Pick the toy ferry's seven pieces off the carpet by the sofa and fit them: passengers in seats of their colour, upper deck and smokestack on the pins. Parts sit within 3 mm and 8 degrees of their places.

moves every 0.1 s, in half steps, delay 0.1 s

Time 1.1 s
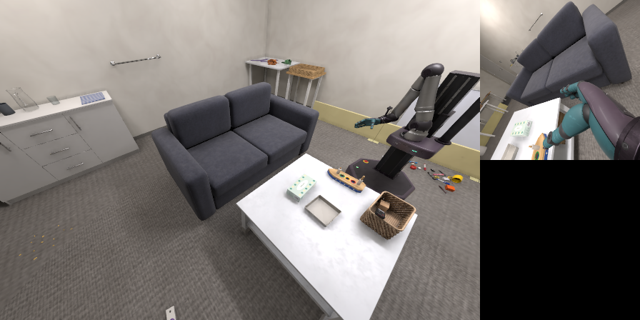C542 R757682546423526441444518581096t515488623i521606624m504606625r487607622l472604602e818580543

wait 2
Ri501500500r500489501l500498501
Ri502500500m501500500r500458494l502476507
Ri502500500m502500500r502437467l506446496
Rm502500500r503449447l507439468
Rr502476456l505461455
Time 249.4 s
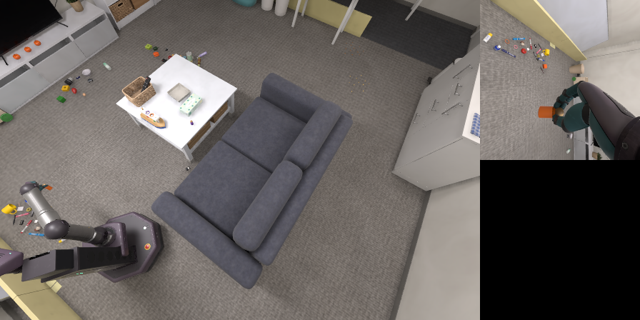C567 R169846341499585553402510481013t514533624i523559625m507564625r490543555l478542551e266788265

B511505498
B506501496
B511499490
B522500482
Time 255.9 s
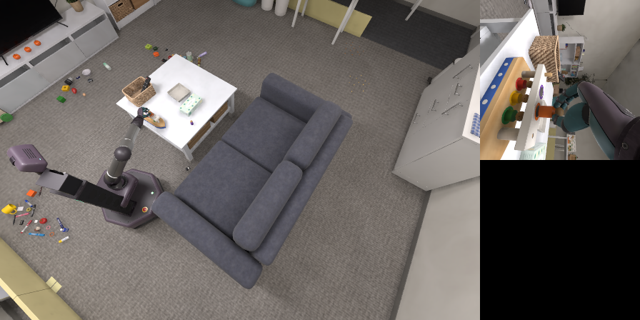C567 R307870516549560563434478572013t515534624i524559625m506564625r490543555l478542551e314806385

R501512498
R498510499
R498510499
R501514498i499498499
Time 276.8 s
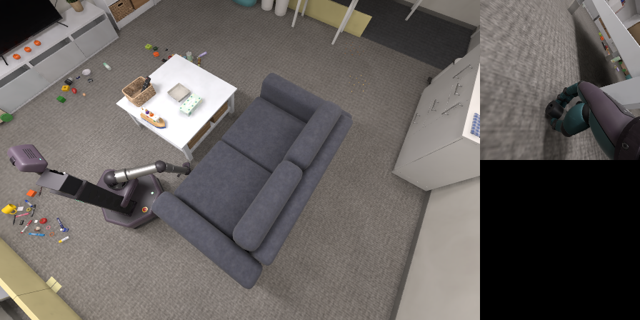C567 R370999440515598510444500583026t515526624i524566625m507568625r490540563l479539557e345888395

hold
Rr500500497l500500498
Rr500500497l500500498
hold
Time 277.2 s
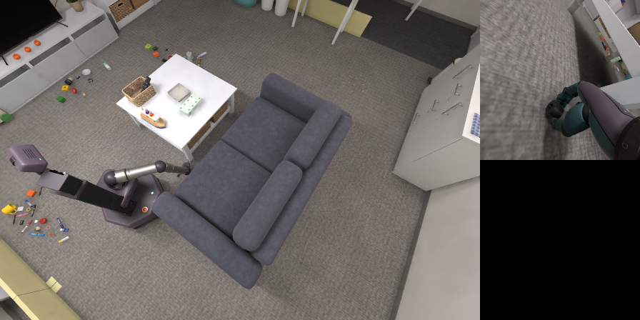C567 R370999440515598510444500583026t515526624i524566625m506567625r490540560l479540555e345888395

R500484500
R500462500r500501498l500501498
R492430499497500501500
R475402500494500505500
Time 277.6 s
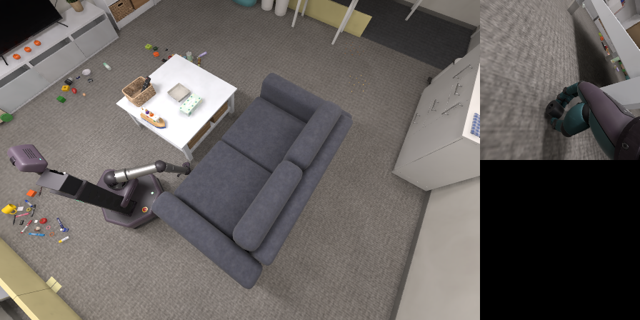C567 R370999440515598510444500583026t515526624i524566625m506567625r490540558l479540553e345886395

R449386501487502507500r499501499l500501499
R427384500481502509500e472358543
R408388498474502511500
R399394495469502511500r500502500
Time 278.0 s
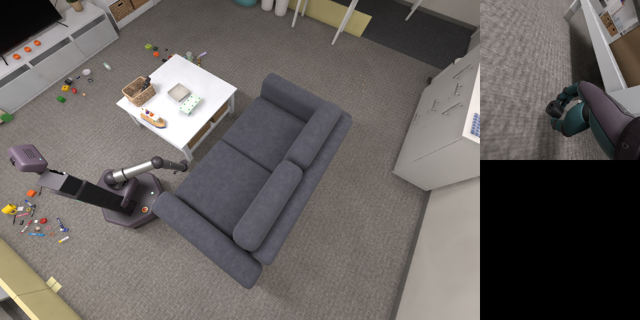C567 R363999440512599504445503583026t515526624i524566625m506567625r490541556l478541551e345866397

R398394497470500507500
R401390502474498504500
R408384513478494495500
R415380523485492489500e395376540
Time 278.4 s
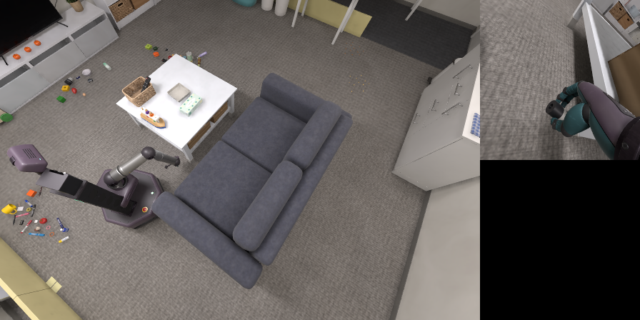C567 R345979439508599487444515582026t515526624i524566625m506567625r490543556l478541551e330839409

R424378535491488482500e386378529
R430376543496484478500e382382515
R434376548502482473500e383388499
R439376554507480471500e385396485
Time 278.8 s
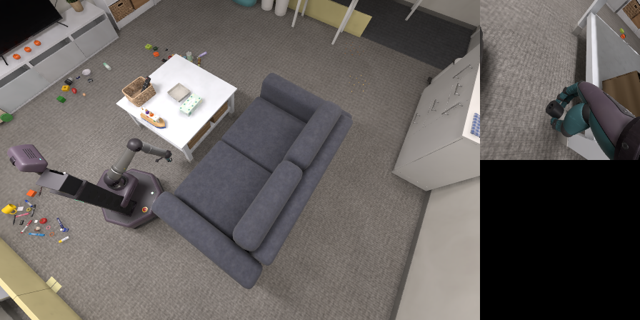C567 R333958445519597483441525577026t515526624i524566625m506567625r490543556l478541551e311819412

R441380559512478468500e389406473
R442380564515476467500
R442382565517474466500
R443384568519474466500
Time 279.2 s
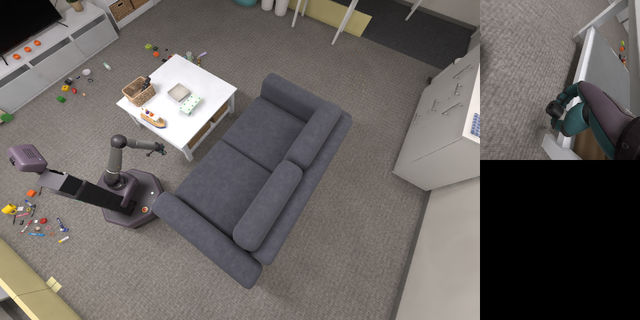C567 R325941454536593491437531572026t515526624i524566625m506567625r490543556l478541551e298807408

R443386568522476465500
R445388569524476464500
R444390570526478464500
R444394570528478465500
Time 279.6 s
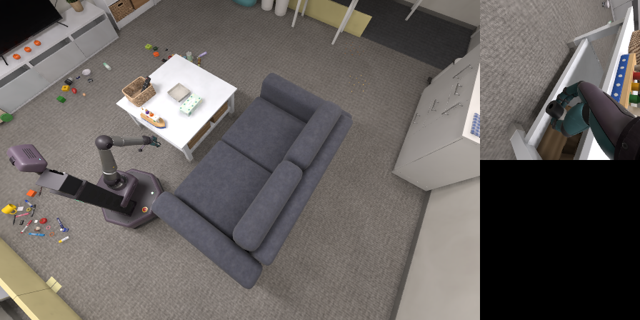C567 R316922466554584508434536566026t515526624i524566625m506567625r490543556l478541551e282797399

R446398571529480463500
R446402571529480463500
R448408572530482463500
R448410572532484464500
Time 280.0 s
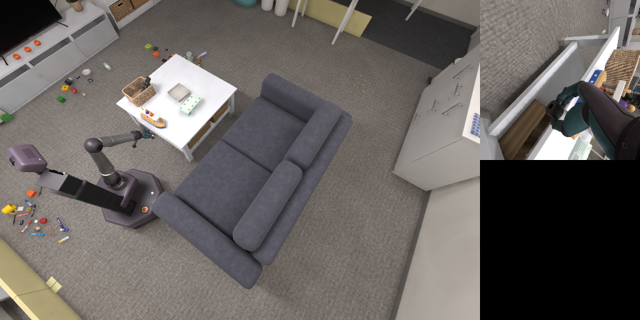C567 R308904478568568527434539564026t515526624i524566625m506567625r490543556l478541551e272792392

R451416570534486465500
R452420571534486465500
R454424572534488465500e486502504
R456426574536488465500e494504513
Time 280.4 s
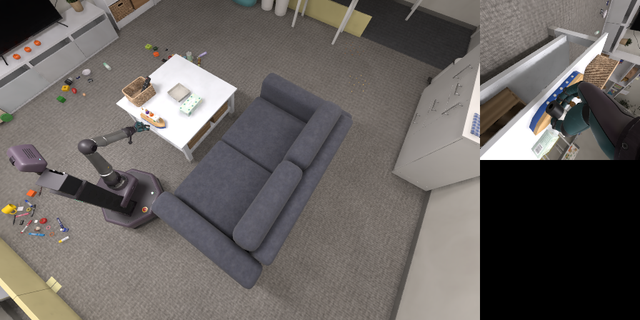C567 R299888492577544546437540566026t515526624i524566625m506567625r490543556l478541551e264791389

R456428574537488468500
R455430576539486470500
R457434577542486473500
R459436577545484477500
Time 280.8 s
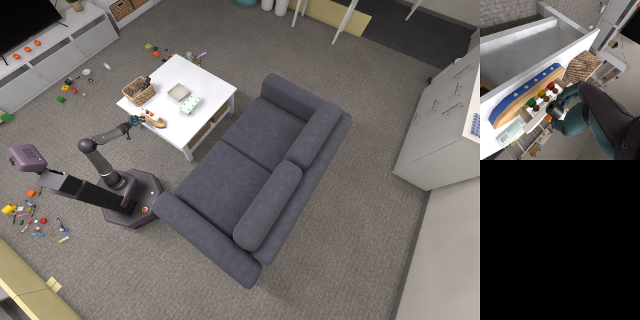C567 R293877504579522557439538570026t515526624i524566625m506567625r490543556l478541551e264792392

R466444575545484483500
R473450573547482492500
R484460570546482500500
R493472567546480506500
